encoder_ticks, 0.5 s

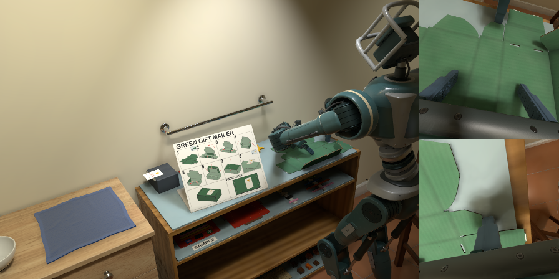R joints 62 32 -84 77 69 -76 46, 502 -179 781, -1 1 -100, 0 -100 -1, 0. L joints 56 23 -81 68 102 -48 -65, 502 -6 787, -1 -68 -73, -100 1 0, 109. Torso joints 420. Base. Camera -778 1233 1765, 79 -42 -46, -50 -86 -7
2751,2415,1095,2928,2835,1181,2576,0,2682,2307,1125,2820,3206,1505,1314,109,420,0,0,2048

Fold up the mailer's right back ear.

2778,2406,1085,2947,2847,1160,2603,0,2679,2303,1119,2815,3201,1506,1314,110,419,0,0,2048
